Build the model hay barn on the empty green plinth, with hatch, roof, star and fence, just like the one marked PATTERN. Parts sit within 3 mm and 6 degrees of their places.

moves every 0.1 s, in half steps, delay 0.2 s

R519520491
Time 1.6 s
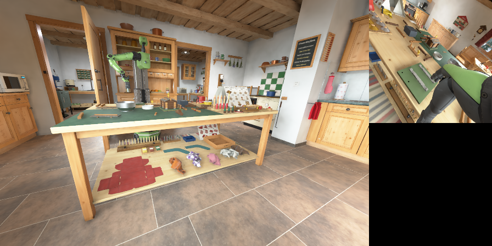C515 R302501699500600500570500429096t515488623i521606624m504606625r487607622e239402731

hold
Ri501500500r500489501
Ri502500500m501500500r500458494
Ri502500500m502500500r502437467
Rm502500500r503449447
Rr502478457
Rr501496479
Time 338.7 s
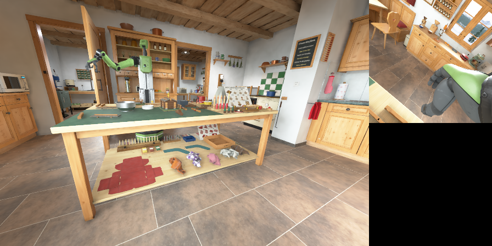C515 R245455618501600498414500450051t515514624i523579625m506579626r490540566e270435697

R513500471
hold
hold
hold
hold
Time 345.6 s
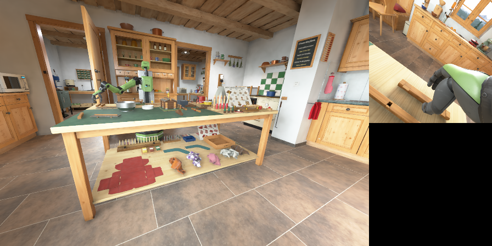C515 R247543615503600498409502459041t515519624i523574626m506574626r490540566e274513696

R506528476t500508499i500496499m500495499r500500498
Rt500501500i500499500m500498500r500500499
R509508475i500501500m500501500r500500501
R509504475m500502500r500500501
Rt500504500i500495500m500495500
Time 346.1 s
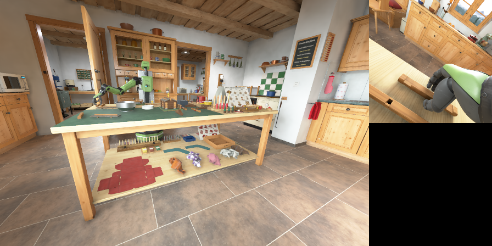C515 R246550615504600498408503461029t515525624i523569625m506569625r490540565e274514697

Ri500495500m500495500
Rt500505500i500495500m500495500
Rt500504500i500495500m500495500
Rt500504500i500495500m500495500
Rt500504500i500495500m500495500
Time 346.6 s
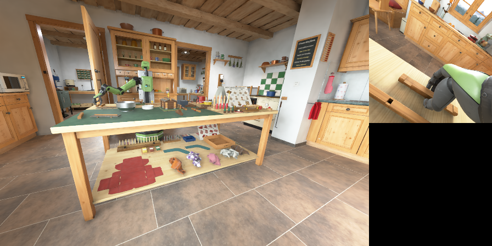C515 R246550615504600498408503461023t515528624i523566625m506566625r490540566e274514697

Rt500499500i500495500m500495500
Rt500504499i500498499m500498499
Rt501511497i499497498m500497498r500500498
Rt502518495i499495498m500495497r500500497
Ri499494498m500494497r500500497
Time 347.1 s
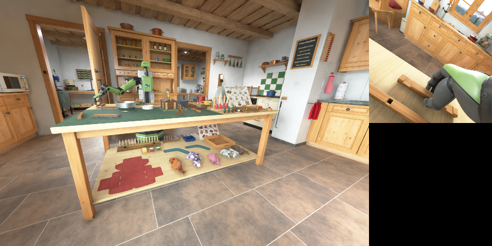C515 R246550615504600498408503461018t515528625i524560626m506560626r490540566e274514697

Rt501515496i499492498m500492497r500500497
Rr500500497
Rr500500497
Rr500500497
R507498470500500500500
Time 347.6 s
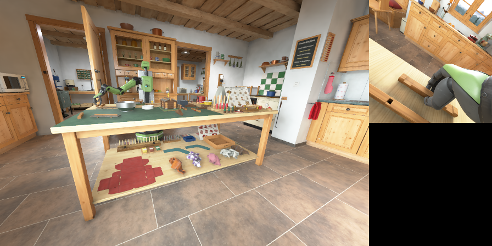C515 R246550615504600498408503461015t516531624i523562625m507561625r490540562e274514697

R507490464499500497500r500501497
R509478460497500497500
R511466461497500497500
R525456463499496497500t501515495r500501499
R548448462502490496500
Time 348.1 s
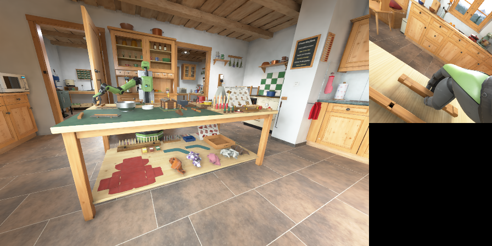C515 R247547613506600496408504461015t515531624i523561625m507561625r490541557e275512696

R576456457502482495500
R597472454505476494500
R611484453505472494500
R616486456505470494500
R617482458504468495500
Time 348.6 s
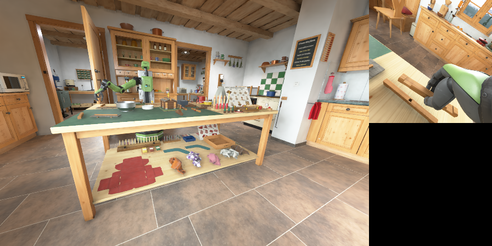C515 R263536609512599499415510448015t516531624i523561625m507561625r490542556e283509690

R618480463504468495500
R620482466503468497500
R622484472501466498500
R624484477501466498500
R624482483500464500500
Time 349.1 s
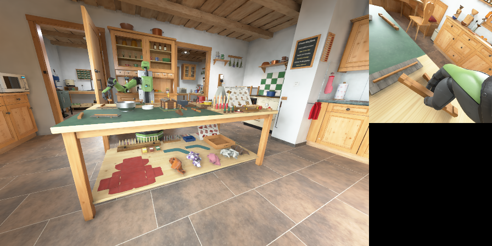C515 R291532605515599506435515426015t516531624i523561625m507561625r490542556e297508687

R624482488500464500500
R621484495500464500500
R621484499499464502500
R618484505497464501500
R617484509497464501500
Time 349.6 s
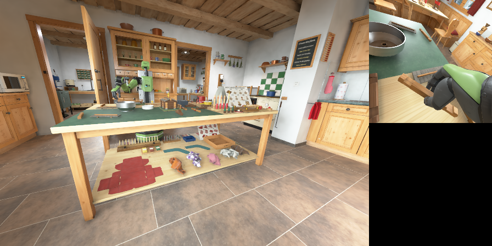C515 R316528605513599510459515410015t516531624i523561625m507561625r490542556e308509686

R614482514497464501500
R611482517497464503500
R609482520495464502500
R607480526495464502500
R601478528493464501500
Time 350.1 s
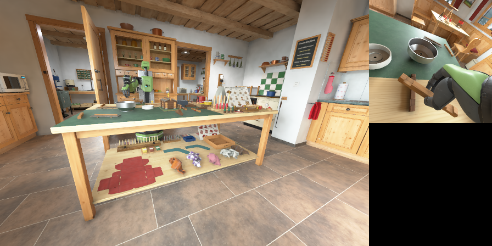C515 R342523610508599511491512401015t516531624i523561625m507561625r490542556e322509687

R599478529493464501500
R597476533493464501500
R589476531493466501500
R577478528491470500500
R558484522494478499500
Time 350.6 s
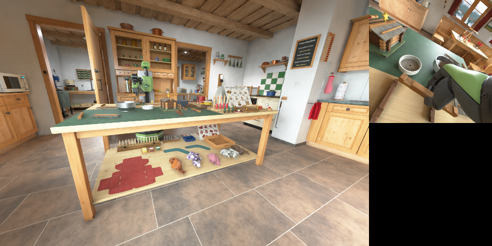C515 R369516619503600506527505404015t516531624i523561625m507561625r490542556e338509691

R539490515496484500500
R524494506
R513500501500496500500
hold
hold
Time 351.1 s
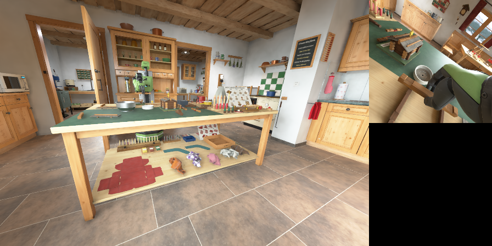C515 R380513624502600502541501409015t516531624i523561625m507561625r490542556e343509694

hold
hold
hold
R502504496
R505506498501500498500
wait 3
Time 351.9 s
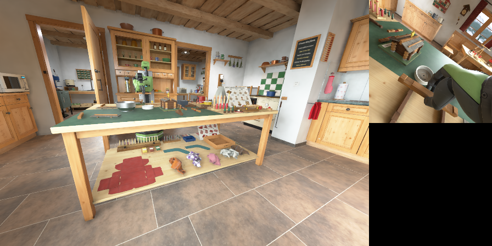C515 R381513624502600502542501409015t516531624i523561625m507561625r490542556e343509694

B500500503
B500500515
B500500534
R504502495 B500500551
R506502496 B500500561
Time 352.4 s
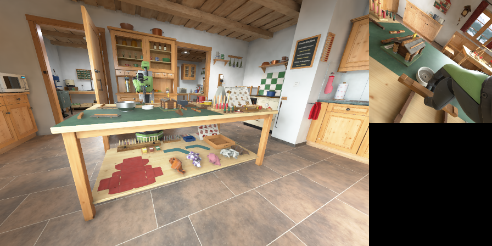C515 R385513625503600502544501410015t516531624i523561625m507561625r490542556e345509694

B500500562
B500500556
B500500542
B500500523
R499504493 B498500512
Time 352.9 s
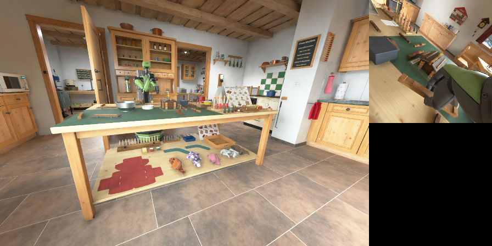C515 R420513638502600503561501421015t516531624i523561625m507561625r490542556e366509697

B492500516
B483499532
R504500500 B476499548
B471498559
B466498568
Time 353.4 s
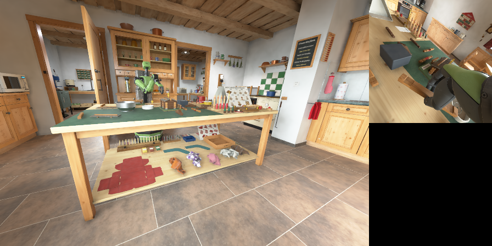C515 R431513650502600503568501427015t516531624i523561625m507561625r490542556e372509702

R502502496 B464498570
R501500498 B466498566
B470498560
B476499547
B484499531
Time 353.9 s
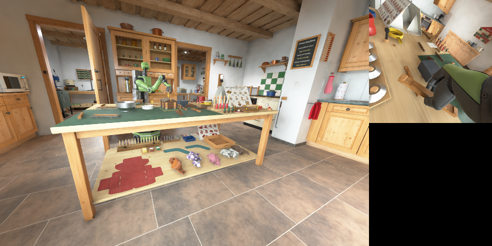C515 R451513688501600503584501446015t516531624i523561625m507561625r490542556e382509724

R503504493 B493499514
R504504491 B497499498
B497499483
B494500470
R499500497 B492500457
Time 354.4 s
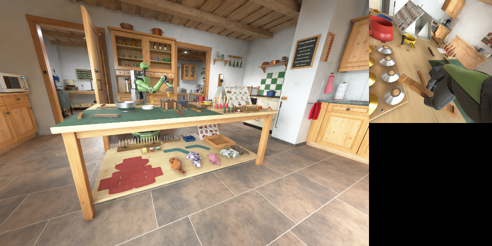C515 R453513698501600503587501450015t516531624i523561625m507561625r490542556e382509733

R500502496 B489500446
R501504494500500500500 B487500436
B485500428
B484501422
B484501418
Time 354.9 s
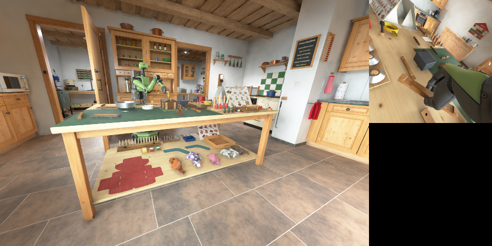C515 R423513678501600503575501434015t516531624i523561625m507561625r490542556e360510726

R502502495 B484501417
B484501420
B485501425
B486501430
B487501438
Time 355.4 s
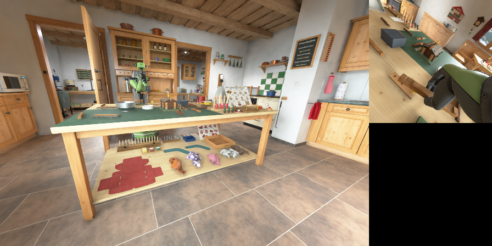C515 R378513661502600503556501417015t516531624i523561625m507561625r490542556e333510723

B489500448
R502502496 B491500461
B494500474
R502504495 B497500488
R505504494
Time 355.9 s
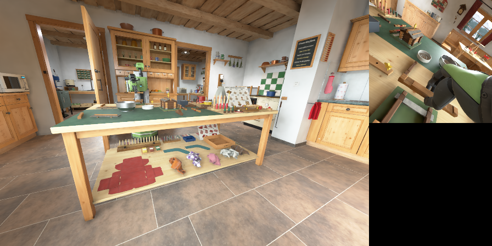C515 R344513656503600502540501408015t516531624i523561625m507561625r490542556e309510726

hold
hold
hold
hold
hold
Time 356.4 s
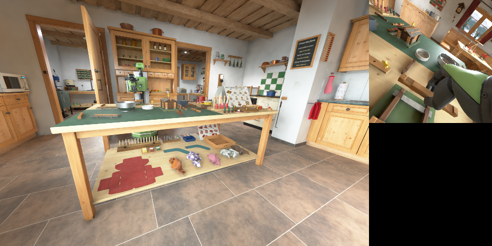C515 R342513656503600502539501408015t516531624i523561625m507561625r490542556e307510727

R502512495
R505524494
R509542491502498501500
R508556488
R508574486
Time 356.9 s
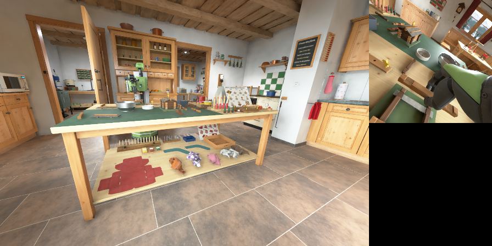C515 R343516656503600502539501408015t516531624i523561625m507561625r490542556e307511728

R507582485500498500500
R507578490
R503564493
R501548494502500501500
R501532494
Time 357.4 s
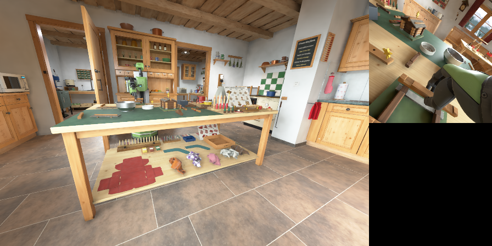C515 R344534654502600503540502408015t516531624i523561625m507561625r490542556e306517731

R501516492t501514496m499491496r500501499
hold
hold
R502504495500498500500
hold
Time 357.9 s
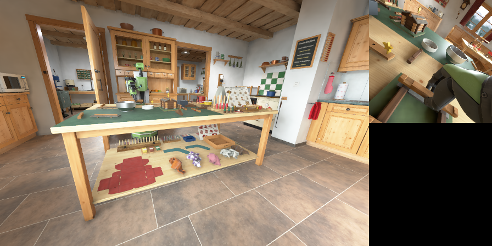C515 R344539654502600504540503408015t516531624i523561625m506561625r490543555e306520732

hold
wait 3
R498512495
R496518494500502500500
R496520494
R499516493
